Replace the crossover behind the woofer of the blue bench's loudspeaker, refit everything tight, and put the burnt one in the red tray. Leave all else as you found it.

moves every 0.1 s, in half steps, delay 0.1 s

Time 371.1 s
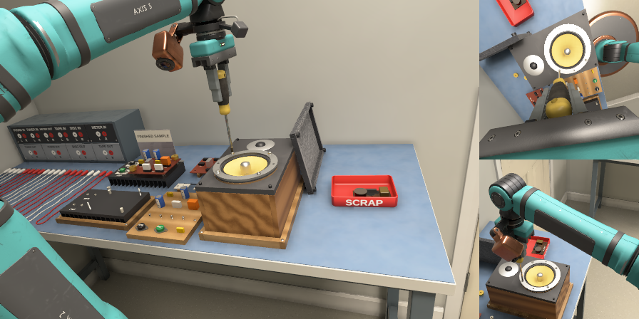C524 R485546439501600500443500418033

R498502498500664500500
R498502498500664498500
R498502498500664498500
R498502496500664498500
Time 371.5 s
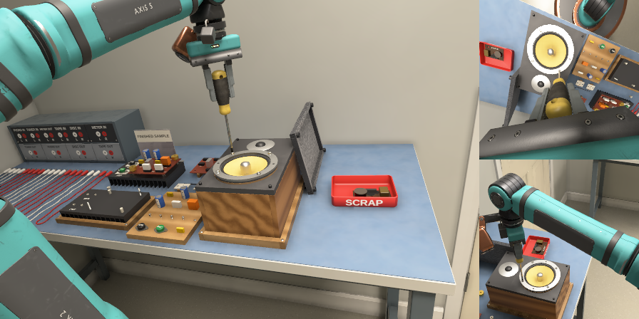C524 R484546439501600499401501486033

R500502496500664500500
R500502496500664500500
R500502498500662500500
R498502498498662498500
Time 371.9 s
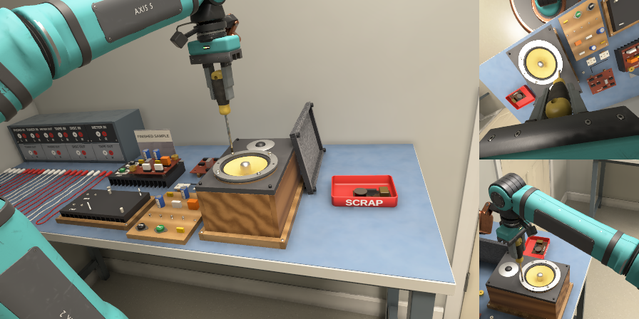C524 R485546439500600500430500571033

R498502498498662498500
R498502498498664500500
R498502498498664500500
R498502498498664500500
